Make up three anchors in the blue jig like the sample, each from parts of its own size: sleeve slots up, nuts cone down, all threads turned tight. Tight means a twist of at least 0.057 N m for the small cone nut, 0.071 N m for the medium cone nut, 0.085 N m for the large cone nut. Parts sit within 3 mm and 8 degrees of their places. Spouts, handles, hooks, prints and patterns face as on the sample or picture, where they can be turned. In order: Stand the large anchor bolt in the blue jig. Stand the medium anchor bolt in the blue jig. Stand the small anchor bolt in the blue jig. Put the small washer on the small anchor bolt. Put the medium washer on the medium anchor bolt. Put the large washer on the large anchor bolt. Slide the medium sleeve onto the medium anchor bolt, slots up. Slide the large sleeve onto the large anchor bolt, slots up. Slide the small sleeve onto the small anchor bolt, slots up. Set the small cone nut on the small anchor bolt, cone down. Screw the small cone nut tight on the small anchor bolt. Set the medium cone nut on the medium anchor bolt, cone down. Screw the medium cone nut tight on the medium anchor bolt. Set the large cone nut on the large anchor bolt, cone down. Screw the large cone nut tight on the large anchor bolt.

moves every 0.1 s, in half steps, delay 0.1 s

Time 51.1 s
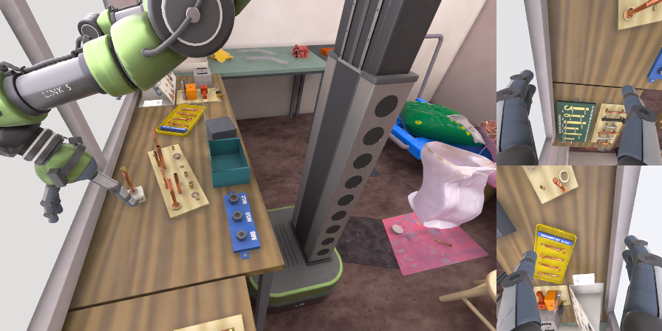C541 R399595468500600500402500479126t500425646i512574647m488574647e464510464 L425595329500600500598500521126t500575645i512426647m488426647e487509342

R504498499 L504498499
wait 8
Rt500501500i500499500m500499500
R502498494499504502500t500509500i500491500m500491500 L502498501499500504500
R501500490500510506500t500512500i500488500m500488500 L499500497499498510500
R499504477498520512500t500511500i500489500m500489500 L500502494496496520500
R503510465499528516500t500510499i500490499m500490499 L506504487493492527500
R509512453498538518500t500511500i500489500m500489500 L525502481491486535500
R519514443499544516500t500511500i500489500m500489500 L545498473489482539500
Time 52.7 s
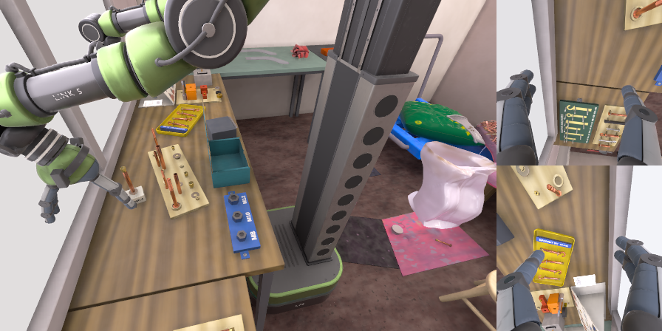C541 R398596465494600500401494489102t500440646i512558647m488558647e468514463 L424596328491600497597510523126t500575645i512426647m488426647e497517343

R533514437499550515500t500512500i500488500m500488500 L568492468488478542500
R545514435501552511500t500511500i500489500m500489500 L587484461486476542500
R559514431500552506500t500511500i500489500m500489500 L607476458484474541500
R566514429499552502500t500511500i500488500m500488500 L619470453485472539500
R573514425498554499500t500512500i500488500m500488500 L628468450484472537500
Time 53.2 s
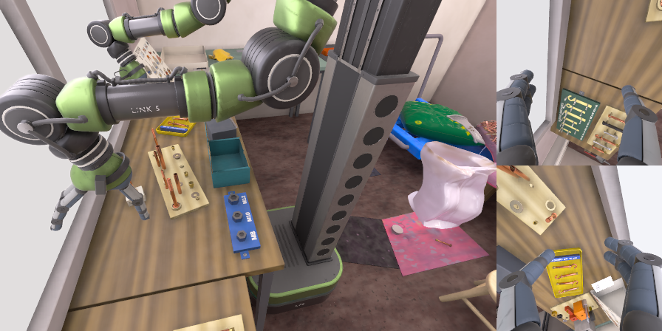C541 R405599453487599504403486522069t500456646i512542647m488542647e481523460 L438594321466593486586537535126t500575645i512426647m488426647e528533348

R581516422497554497500t500512500i500488500m500488500 L632466447485472533500
R584516418497554495500t500512500i500488500m500488500 L636464446484472530500
R588514413496554494500t500513500i500488500m500488500 L636462446483474526500
R590514412494554494500t500512500i500488500m500488500 L635462448484474524500
R592512408492552493500t500510497i500493498m500493498 L635464450484476522500
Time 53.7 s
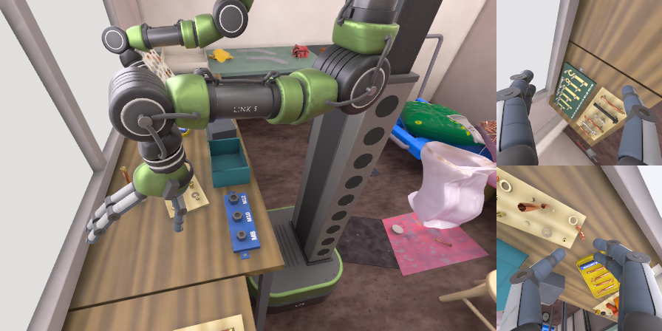C541 R420602437491599507417489555034t500474646i512525647m488525647e496530458 L462588310451582469569558544126t500575645i512426647m488426647e557536359

R593514404491552491500t500503500i500497500m500497500 L628466452485476520500
R592512402491552491500t500508497i500494498m500494498 L616468456486478516500
R587512404490550492500t500517493i500486495m500486495 L591474467487484513500
R578510410490546492500t500503499i500497499m500497499 L565482475491488508500
R562508428491538495500t500510497i500492498m500492498 L538490487
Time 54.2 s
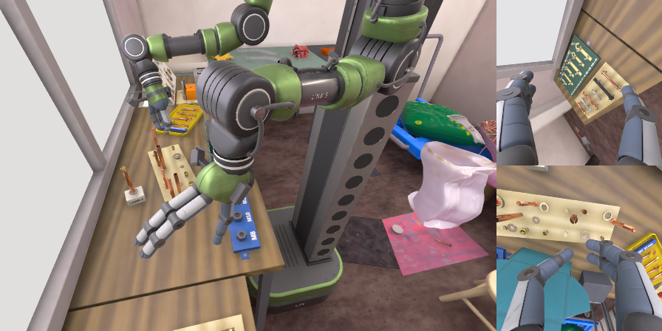C541 R437605419497600504440496580006t500490641i512513644m488513644e510534457 L484581301447572456555569547126t500575645i512426647m488426647e572533372

R545506447493528496500t500489505i500507503m500507503 L519494494
R527504469 L509496499497498501500
hold
Rt500496501
hold
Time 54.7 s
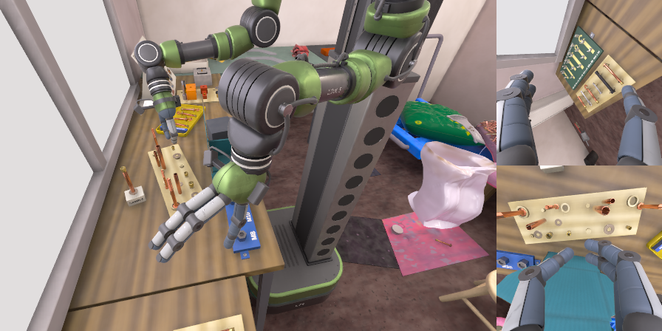C541 R444606410500600501453500588019t500481645i512517646m488517646e514535458 L488580299447571453553571547126t500575645i512426647m488426647e573532374

L502500501
hold
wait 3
R501498503 B500500501
R501498504500502500500 B500499503
R502498507 B500499505
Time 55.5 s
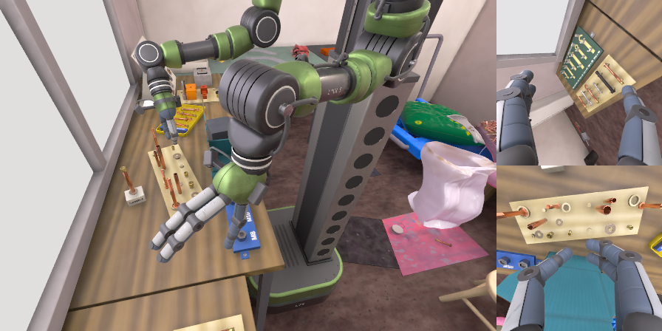C541 R444606410500600500453500588020t500481645i512518646m488518646e514535458 L488580299447570453552571547126t500575645i512426647m488426647e573532374

R501500511500504500500 B499499506
R500500513 B499499507
R501498515499504502500 B499498508
R501498517499506502500 B499498510
R500498519500506500500 B499498511
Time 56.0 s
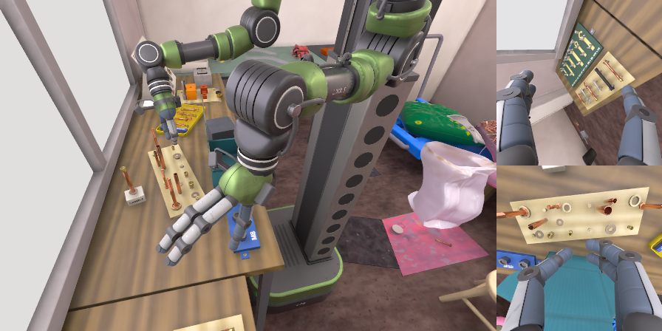C541 R444606409500600500452500588020t500481645i512518646m488518646e514535458 L491580298448570451551571548126t500575645i512426647m488426647e574532376

R499498521500508500500 B499497513
R499498523500508500500 B499497514
R498500525500508500500 B499497515
R497500527500508500500 B499497516
R499500529500510500500 B498496518
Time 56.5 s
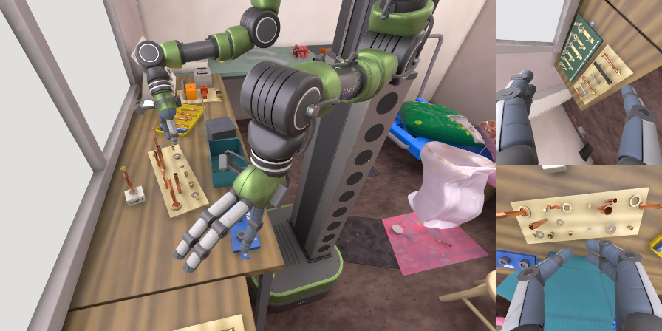C541 R444606409500600500452500588020t500481645i512518646m488518646e514536459 L497580297451570449549571551126t500575645i512426647m488426647e577532378

R498498531500510500500 B498496519
R499498534500510500500 B498496519
R499498534500510500500 B498496520
R497500535500512500500 B498496521
R496500537500512500500 B498495522
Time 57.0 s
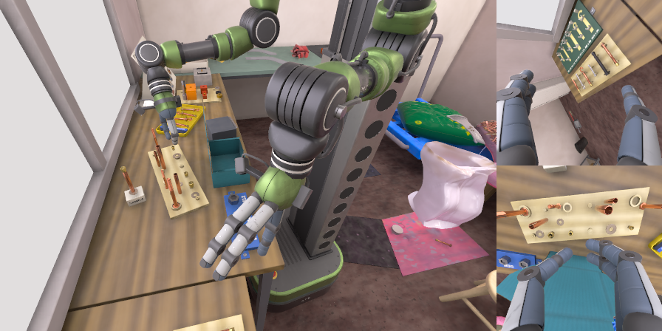C541 R445606409500600500452500588020t500481645i512518646m488518646e514536460 L506580295455570445545571554126t500575645i512426647m488426647e580532382

R497500539500514500500 B498495523
R497498539502514501500 B498495524
R499498542502514501500 B498495524
R497498541501514503500 B498495525
R499500542499514502500 B498495525
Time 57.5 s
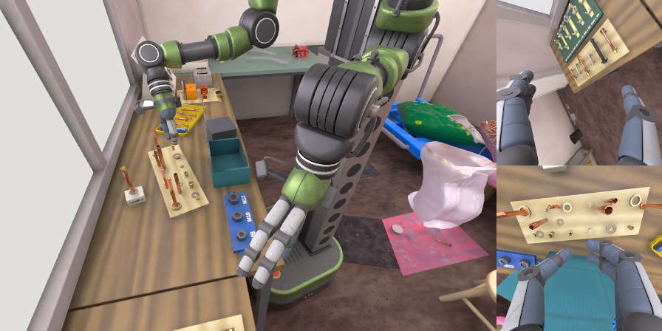C541 R444606409500600500452500588020t500481645i512518646m488518646e513536460 L517580293460570442540571558126t500575645i512426647m488426647e583532386

R498500544500514500500 B498495525
R496498543500514500500 B498495525
R496498543500514500500 B498495526
R498500544500514500500 B498495526
R498500544500514500500 B498494526
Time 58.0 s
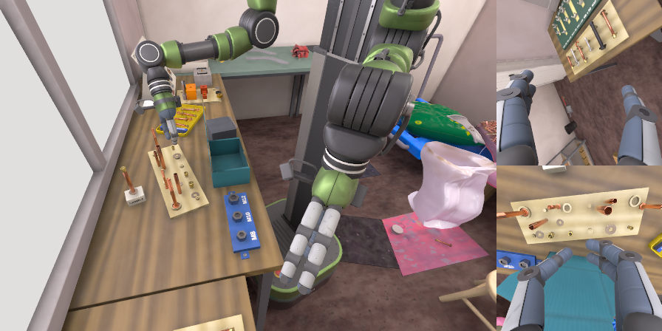C541 R444606409500600500452500588020t500481645i512518646m488518646e513536461 L529580293465570438535571561126t500575645i512426647m488426647e586532391

R498498544500514500500 B498494525
R498498544500514500500 B498495525
R498500544500514500500 B497495525
R497500541502514501500 B497495525
R497498541502514501500 B498495524
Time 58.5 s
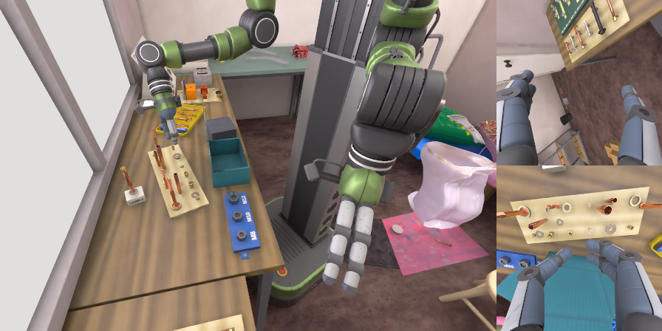C541 R444606410500600500453500588020t500481645i512518646m488518646e513536461 L541580293471570435529571564126t500575645i512426647m488426647e588532397

R499498542500514500500 B498495524
R497500539500514500500 B498495523
R497500539500512500500 B498495523
R497498539500512500500 B499496522
R498498537500512500500 B498496521
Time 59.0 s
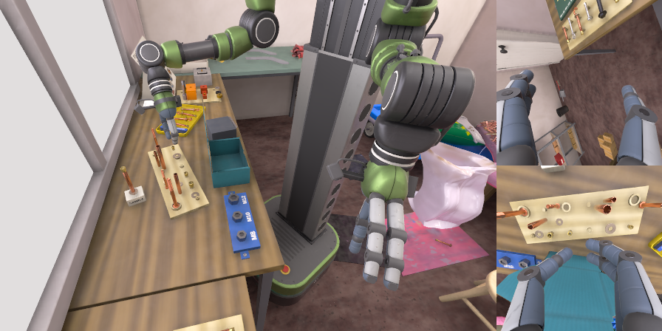C541 R444606410500600500453500588020t500481645i512518646m488518646e513536461 L552580295477570433523571567126t500575645i512426647m488426647e590532402

R497500533500512500500 B498496519
R498500531501510503500 B498496519
R498500531501510503500 B499496518
R498498531500510500500 B499497517
R499498529500508500500 B499497515
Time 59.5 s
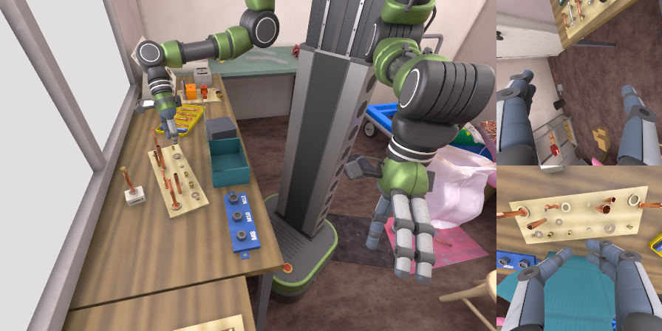C541 R444606410500600500453500588020t500481645i512518646m488518646e514536461 L561580297481570431518571568126t500575645i512426647m488426647e591532406

R497498527500508500500 B498497514
R499500523500508500500 B498497513
R499500523500508500500 B499498512
R500500519500506500500 B499498511
R499500516500506500500 B499498509
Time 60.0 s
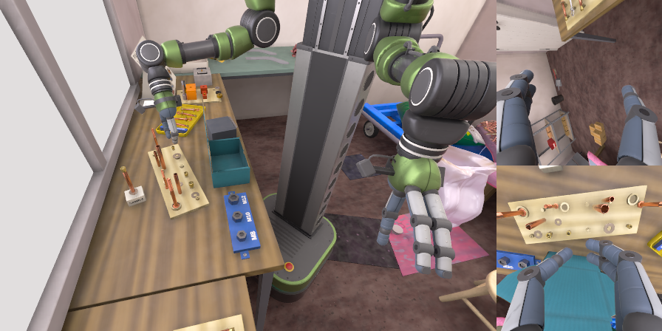C541 R444606411500600500454500589020t500481645i512518646m488518646e514536460 L567580299485570431515571569126t500575645i512426647m488426647e592532409

R499500515 B499498508
R500498513500504500500 B500499506
R501498511 B500499505
B500499503
hold
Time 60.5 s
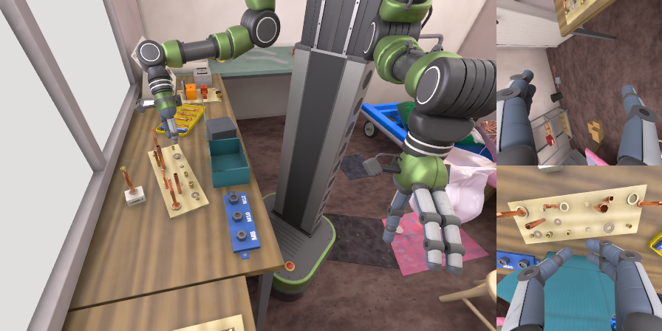C541 R444606411500600500454500589020t500481645i512518646m488518646e514536460 L569580299487570430513571569126t500575645i512426647m488426647e592532410

hold
hold
hold
R502488501t500502500i500499500m500499500
R501478496t500510497i500493498m500493498
R505470478t500503499i500498500m500498500
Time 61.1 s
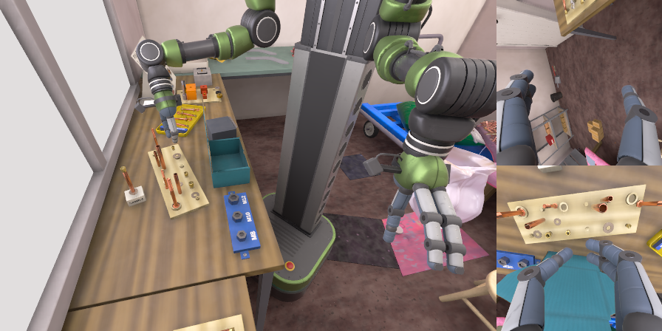C541 R444605411500600500454500589017t500483645i512517646m488517646e514536460 L570580299487570430513571569126t500575645i512426647m488426647e592532410

R508470456501500503500t500511495i500491497m500491497
R514478427t500495501i500502501m500502501
R518490401503498505500t500495502
R521500380503498505500
R523504368503498505500
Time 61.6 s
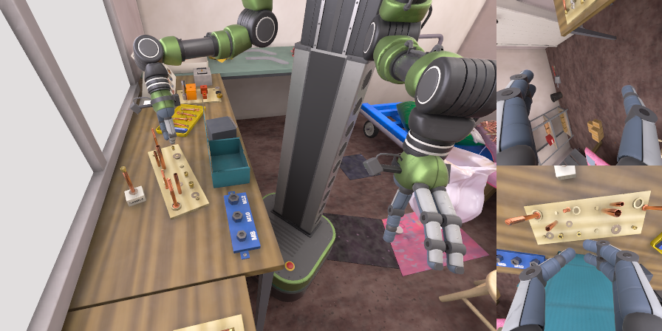C541 R446602398498600502454497589015t500483645i512515646m488515646e510536460 L570580300487570430513571569126t500575645i512426647m488426647e592532410

R523506367503500505500
R525508369501500504500
R521516387501500504500
R518524409
R513530443
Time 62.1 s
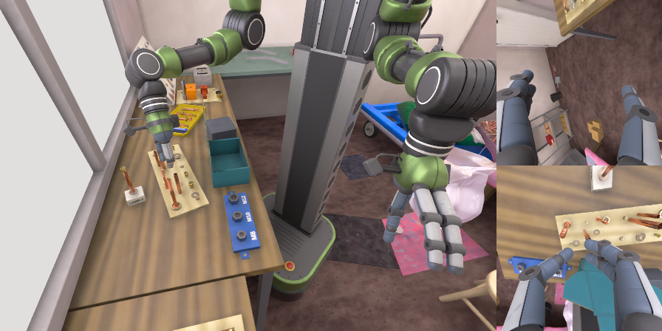C541 R450604374495600504453494588017t500483645i512516646m488516646e500536453 L569580299487571430513571569126t500575645i512426647m488426647e592532410

R508532469
R504524489
hold
hold
hold
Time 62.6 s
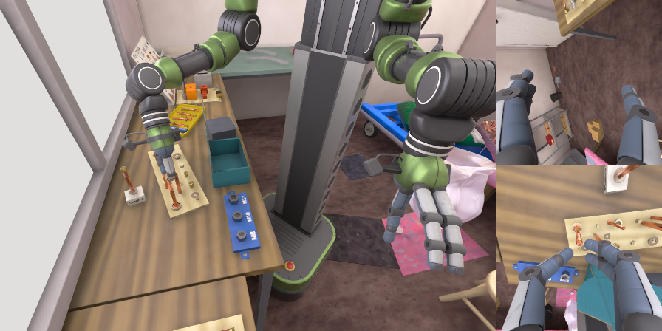C541 R451608370495600503453495588017t500483645i512516646m488516646e499536450 L570580299487570430513571569126t500575645i512426647m488426647e592532411

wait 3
R501498503
hold
R503498503
hold
hold
R501498503
hold
hold
R499504502
R500514500
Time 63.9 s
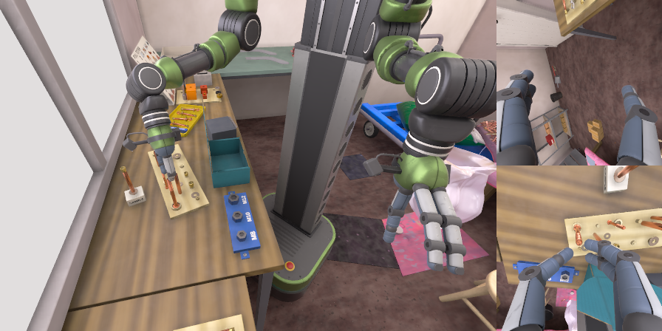C541 R451608370495600503453495588017t500483645i512516646m488516646e499536450 L570581299487571430513571569126t500575645i512426647m488426647e592532410

R500526500501500503500
R500536500
R500536500
R499530502
R499518502
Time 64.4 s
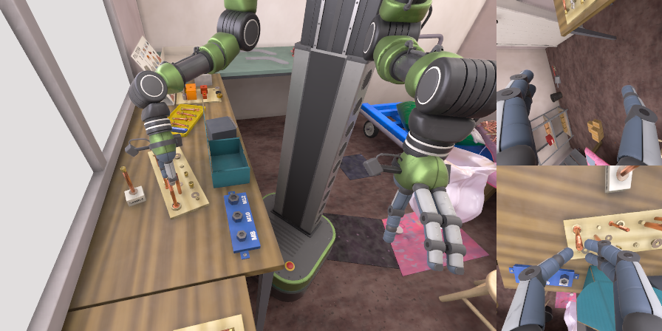C541 R451614370494600504453493588017t500483645i512516646m488516646e498536449 L570580299487570430513571569126t500575645i512426647m488426647e592532410

R501510503
R501504503
hold
hold
Rt500505501i500496501
Ri500493498
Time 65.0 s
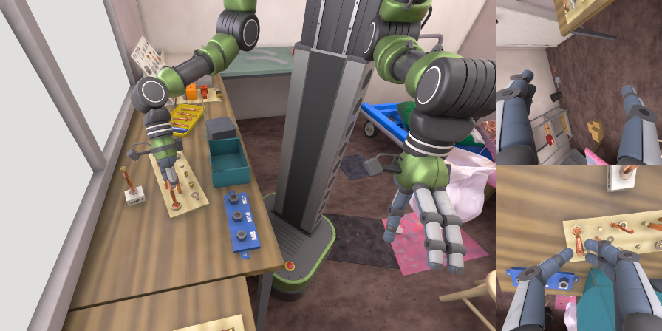C541 R451616370494600504453494588017t500483645i512516646m488516646e498536449 L570580299487570430513571569126t500575645i512426647m488426647e592532411

Rt500505500i500492497
Rt500504499i500492497
Ri500493497
Rt500505499i500492497
Rt500506498
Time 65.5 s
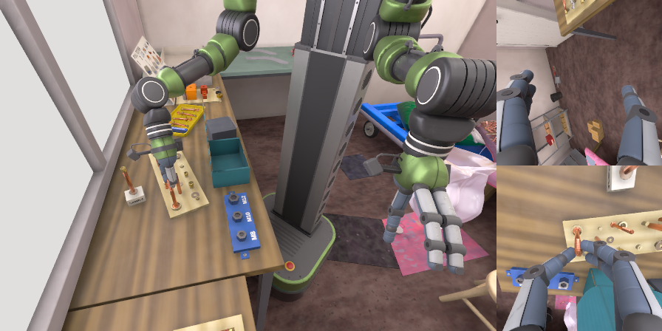C541 R451616370494600504453494588008t500487646i512509645m488516646e498536449 L570580299487570430513571569126t500575645i512426647m488426647e592532411

Rt500508498
Rt500509497
hold
Rt500508496
hold
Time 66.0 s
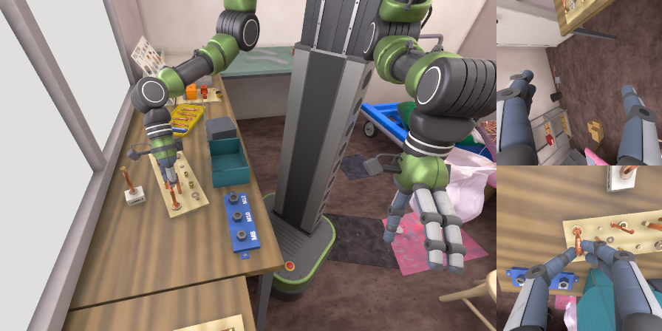C541 R451616370494600504453494588006t500490646i512510645m488516646e498536449 L570580299487570430513571569126t500575645i512426647m488426647e592532411

hold
R502486501
R502476501
R501466503
R501464503
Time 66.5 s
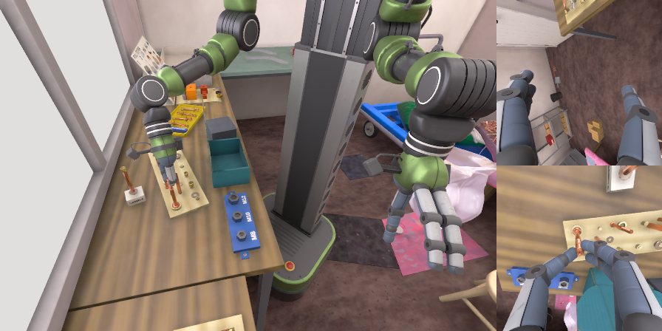C541 R451614370494600504453494588006t500490645i512510645m488516646e498536449 L570580299487570430513571569126t500575645i512426647m488426647e592532411

R501472503
hold
R501492503
hold
hold
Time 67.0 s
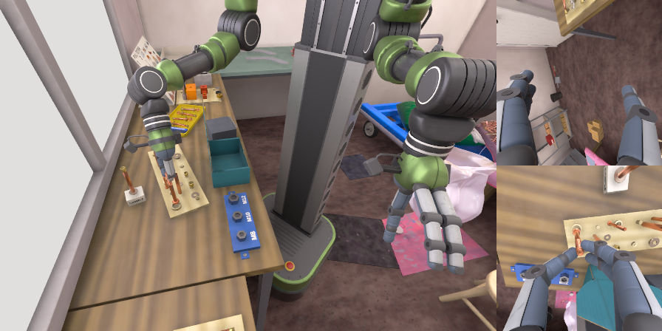C541 R451610370494600504453494588006t500490645i512510645m488516646e498536450 L570580299487570430513571569126t500575645i512426647m488426647e592532410

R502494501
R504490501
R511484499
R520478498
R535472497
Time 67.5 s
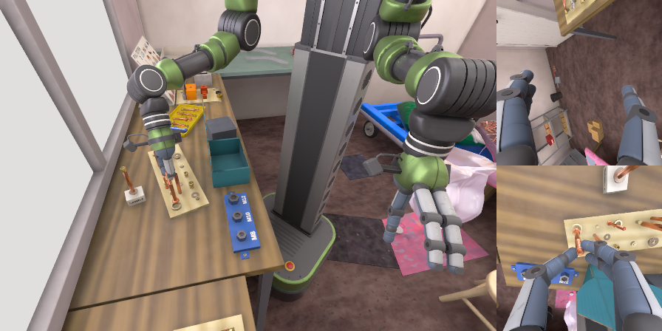C541 R451609370494600504454494588006t500490645i512510645m488516646e499536450 L570580299487570430513571569126t500575645i512426647m488426647e592532411

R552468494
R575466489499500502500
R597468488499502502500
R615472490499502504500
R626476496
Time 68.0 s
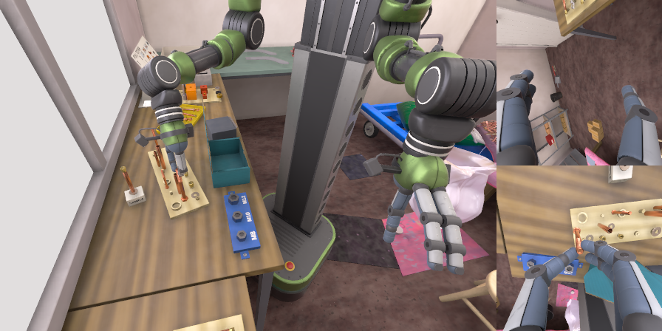C541 R463603368493600504454493588000t500494643i512506643m488516646e503536456 L570580299487570430513571569126t500575645i512426647m488426647e592532411

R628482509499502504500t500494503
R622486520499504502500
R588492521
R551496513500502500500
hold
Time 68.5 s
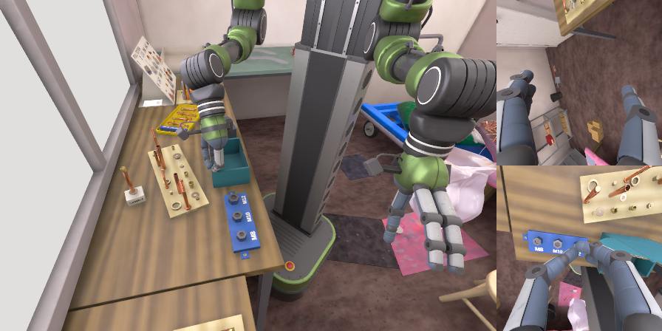C541 R485600370490599504456492589003t500490646i512503642m488516646e506536466 L570580299487570430513571569126t500575645i512426647m488426647e592532410

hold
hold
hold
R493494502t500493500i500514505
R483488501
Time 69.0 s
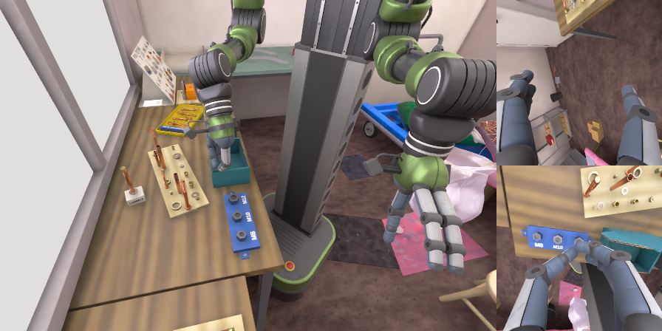C541 R487600370491599504456492589003t500489646i512502642m488516646e506536466 L570581299487570430513571569126t500575645i512426647m488426647e592532410

R456486500499502497500
R425490498
R396498497499502496500
R377506495499502496500
R387526496499502496500
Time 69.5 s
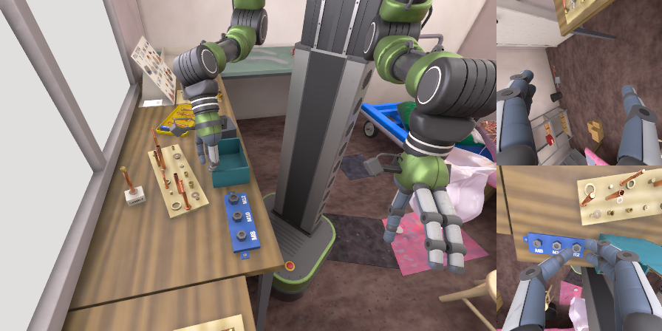C541 R475599369492600504456493590017t500483646i512516647m488516646e505536461 L570580299487570430513571569126t500575645i512426647m488426647e592532410

R408546497499502496500
R443554500501502498500
R470550501
R489532503
hold
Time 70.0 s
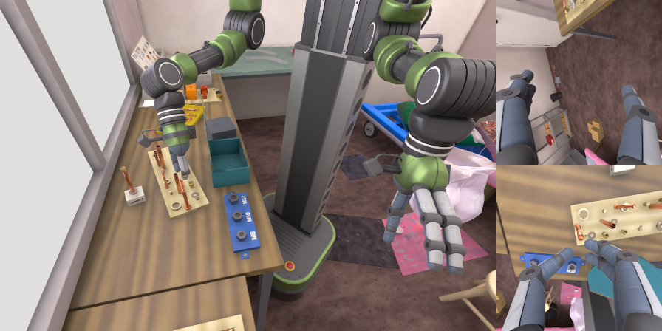C541 R461607368495600504457494590017t500483646i512516647m488516646e502536454 L569580299487571430513571569126t500575645i512426647m488426647e592532411

R499506502
hold
hold
hold
hold
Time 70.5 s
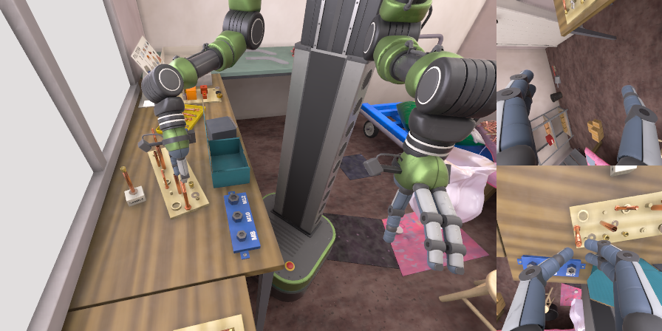C541 R460608369495600504458494590017t500483646i512516647m488516646e502536454 L570580299487570430513571569126t500575645i512426647m488426647e592532410

hold
hold
R503504503
R503512503
R505526504498500499500
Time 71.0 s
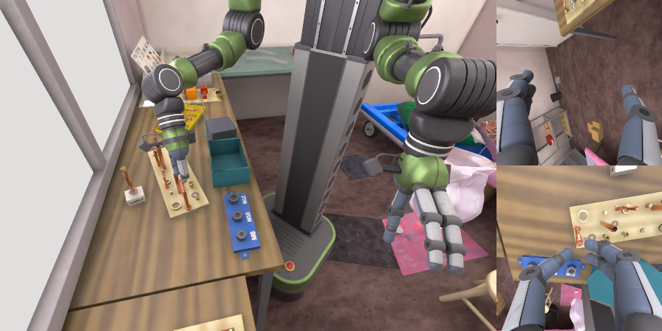C541 R460609369495600504458494590017t500483646i512516647m488516646e502536454 L570580299487570430513571569126t500575645i512426647m488426647e592532410

R504538501
R504538501
R501532503
R501520503499500502500
hold
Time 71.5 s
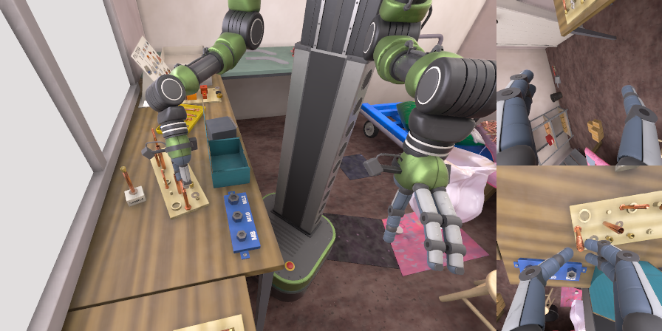C541 R461615369495600503458495590017t500482646i512516647m488516646e501536453 L570580299487570430513571569126t500575645i512426647m488426647e592532410

hold
hold
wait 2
Rt500506500i500493498
Ri500492497
Rt500506500i500492497
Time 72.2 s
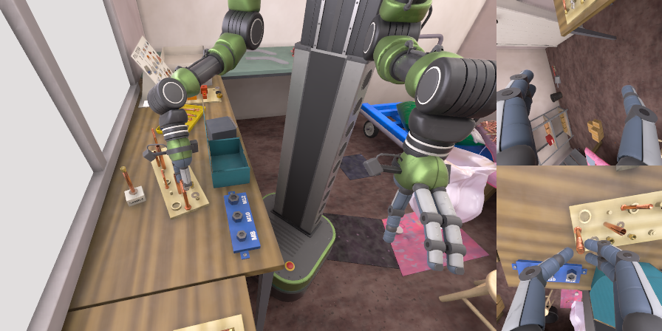C541 R461616369494600503458495590013t500485646i512514646m488516646e501536453 L570580299487570430513571569126t500575645i512426647m488426647e592532410

Ri500493497
Rt500503499i500493497
Rt500504499i500493497
Rt500506498
Rt500507497
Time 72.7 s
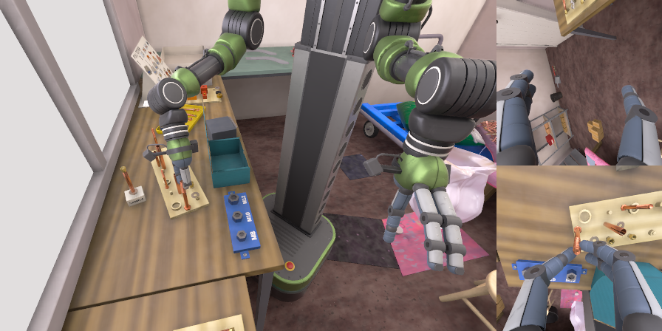C541 R461616369494600503458495590008t500488646i512509644m488516646e501536453 L570580299487570430513571569126t500575645i512426647m488426647e592532410

Rt500507497
Rt500507497
hold
hold
R501486503
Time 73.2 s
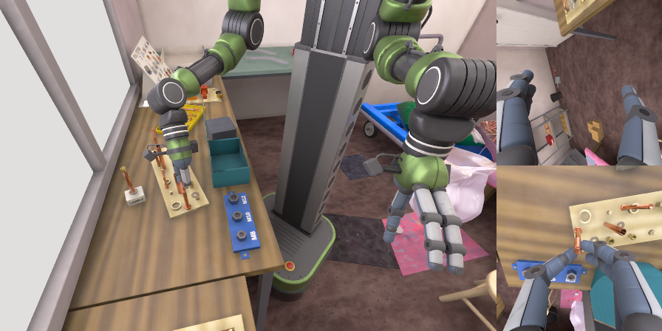C541 R461616369494600503458495590006t500490645i512510644m488516646e501536453 L570580299487570430513571569126t500575645i512426647m488426647e592532410

R501474503
R501466503
R501464503
R502472501
hold
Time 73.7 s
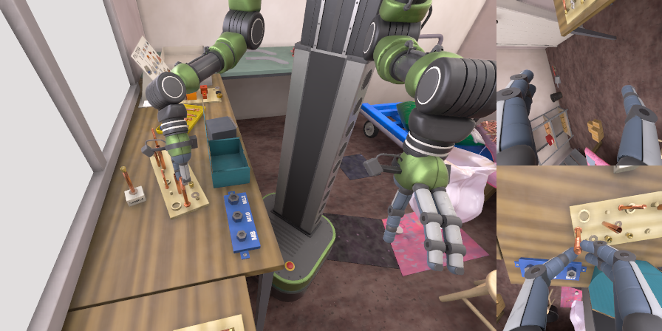C541 R461611369494600503458495590006t500490645i512510644m488516646e502536454 L570580299487570430513571569126t500575645i512426647m488426647e592532410

hold
hold
hold
R499494502
R499488502
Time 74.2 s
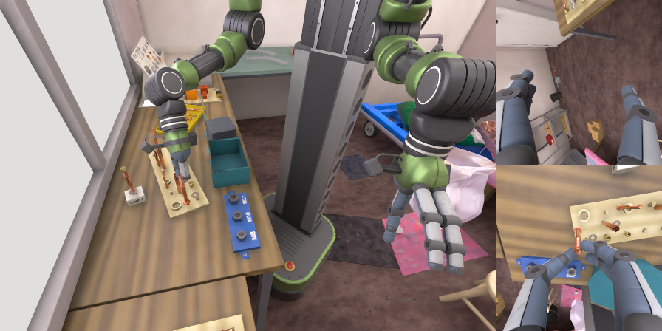C541 R461610369494600503458495590006t500490645i512510644m488516646e502536454 L570580299487570430513571569126t500575645i512426647m488426647e592532410

R501476503
R501460503
R506440502
R509420503
R517400506
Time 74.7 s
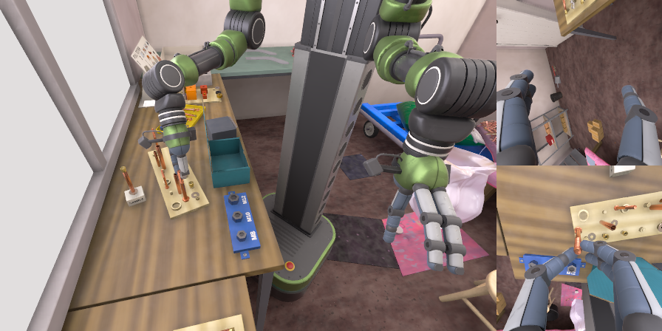C541 R461604369494600503458495590006t500490645i512510644m488516646e503536456 L570580299487570430513571569126t500575645i512426647m488426647e592532410

R527386507
R543380510500502500500
R559380513
R577388517501504498500
R592400520501504498500
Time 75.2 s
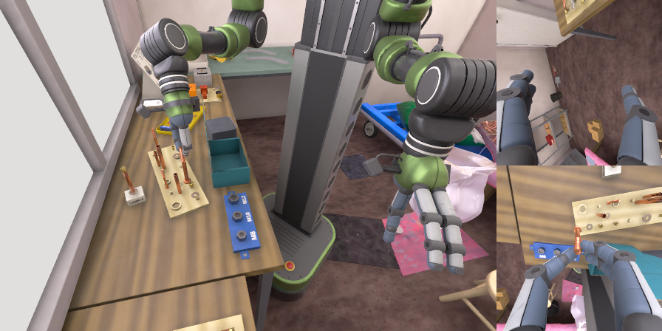C541 R468583370494600503458495591006t500490645i512510644m488516646e505536460 L570581299487570430513571569126t500575645i512426647m488426647e592532410

R602422523501506498500
R606446523
R600476523501504498500
R590506520501504498500
R573540516
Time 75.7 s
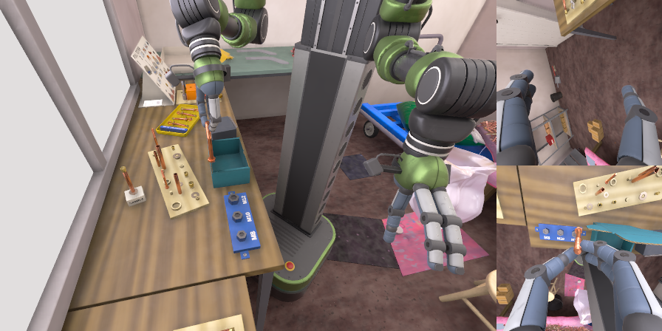C541 R487571374495600504461495592006t500490645i512510644m488516646e507535469 L570580299487570430513571569126t500575645i512426647m488426647e592532410

R555568512
R537590508
R523604508498502499500
R511612504
R505612504
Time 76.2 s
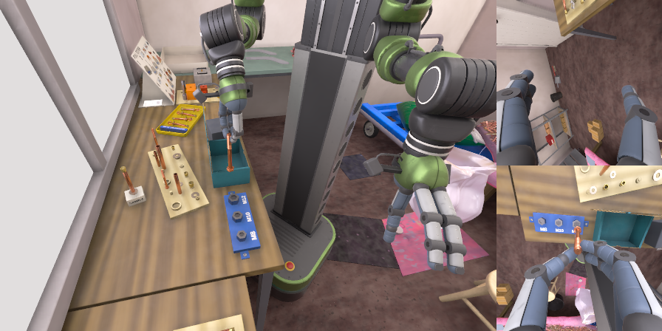C541 R496585375495600504462495593006t500490645i512510644m488516646e506534475 L570580299487570430513571569126t500575645i512426647m488426647e592532410

R503606503
R501596503
R501580503
R501562503
R499542502
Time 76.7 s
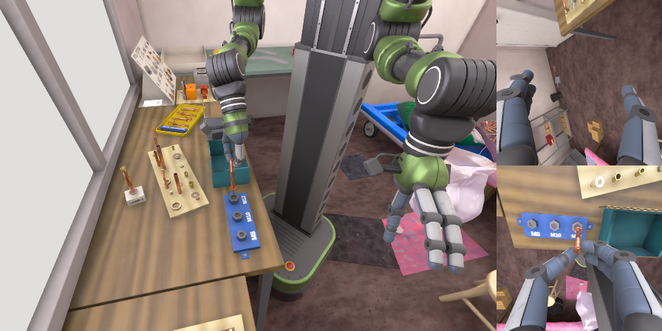C541 R496604376496600504463495593006t500490645i512510644m488516646e506534474 L570580299487570430513571569126t500575645i512426647m488426647e592532410

R499526502
R500514500
hold
hold
hold
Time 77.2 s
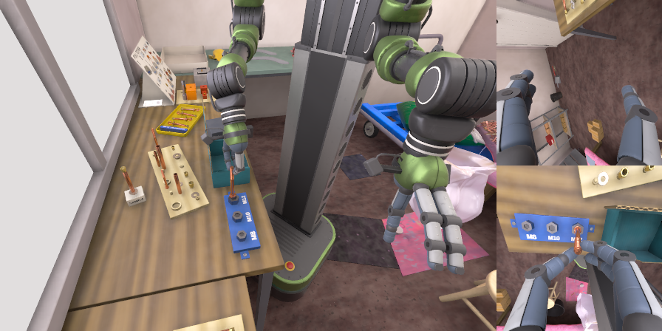C541 R496609376495600503463495593006t500490645i512510644m488516646e506535473 L570580299487570430513571569126t500575645i512426647m488426647e592532410

hold
R502498501500502500500
R502500501500508500500
R502502501500512500500
R502502501500516500500
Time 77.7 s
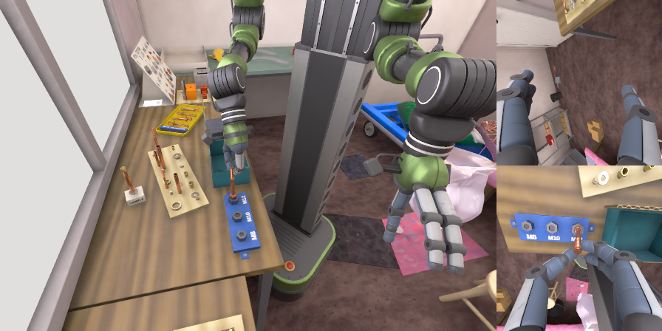C541 R496609375496600503465495593006t500490645i512510644m488516646e506535473 L570580299487570430513571569126t500575645i512426647m488426647e592532410

R502504501500516500500
R502502501500518500500
R502504501499514502500
hold
R502506501
